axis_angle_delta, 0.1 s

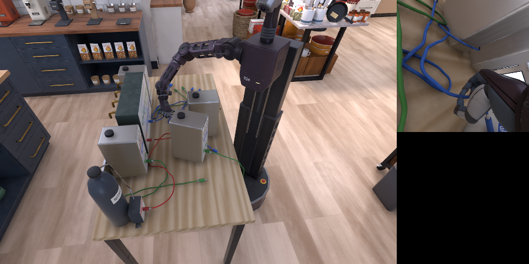R 344 -446 902, 37 -8 -92, 22 98 1, 0, tips 15 26 91, 16 41 92, 5 37 55, -8 35 49, -18 34 44. Base. Camera 1017 378 1830, -54 -44 -71, -63 78 0

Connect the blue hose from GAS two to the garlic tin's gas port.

position: -1.5 -0.6 0.3; rotation: 0.23 0.73 -0.64 4.7; gripper: 0.0; thumb: 0.0 0.3 -0.1; index: 0.1 -0.4 -0.3; middle: 0.0 0.0 0.1; ring: 0.0 -0.1 0.2; little: 0.0 0.0 0.2
base: 0.0 0.0 0.0
